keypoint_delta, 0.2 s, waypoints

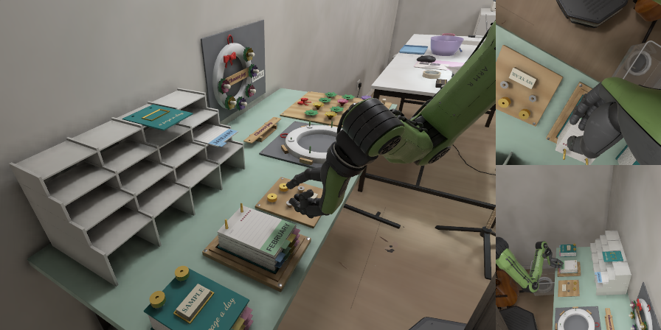R 76 393 515, -73 43 53, 31 90 -30, 16, tips 15 31 124, 24 63 125, 6 63 125, -10 40 66. Base. Camera 518, -3 53 85, 100 5 0

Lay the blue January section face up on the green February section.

R500500500500496502503504499t500500500i500501500m500500500r500500499 B500500438
